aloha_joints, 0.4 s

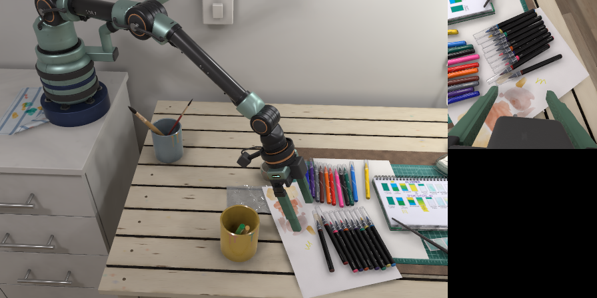R joints -62 80 42 31 -5, 316 593 808, 21 40 -89, 92 -40 4, 80. Camera 868 447 1462, -75 -3 -66, -5 100 0
[-1.081, 1.395, 0.741, 0.534, -0.093, 1.00]

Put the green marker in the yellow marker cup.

[-1.029, 1.485, 0.665, 0.487, -0.100, 1.00]
